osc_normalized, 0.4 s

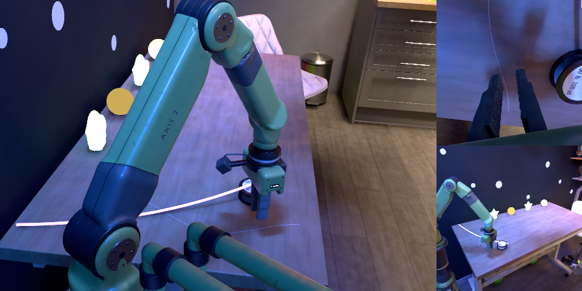R 376 65 907, 2 0 -100, 34 94 0, 20. Camera -190 -466 1512, 56 67 -50, 78 -62 4

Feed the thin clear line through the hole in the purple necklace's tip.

[-0.027, -0.053, -0.032, 0.016, 0.011, -0.014, 0.61]
